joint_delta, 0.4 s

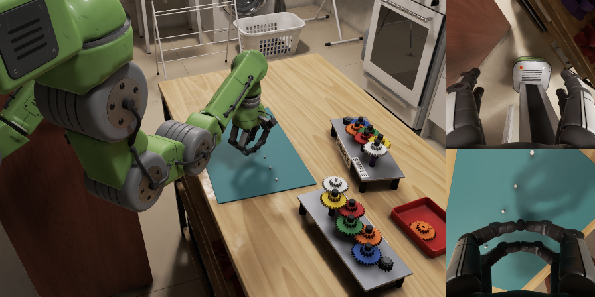R joints 2 9 51 44 133 130 -30, 577 -216 44, 1 0 -100, -95 32 -1, 9, tips 18 -12 130, 18 13 130, -18 5 130, -18 -6 130. L joints -12 -47 81 84 105 165 -153, 363 139 106, 0 0 -100, 0 -100 0, 126, tips 18 74 147, 18 -74 147, -18 -74 147, -18 74 147. Torso joints 753. Base. Camera -285 -589 762, 70 37 -61, 44 -90 -4

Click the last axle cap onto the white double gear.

R595439608512421614471491t500504498i500494497m500494497r500506497 L500500500500500500500500 B500500500
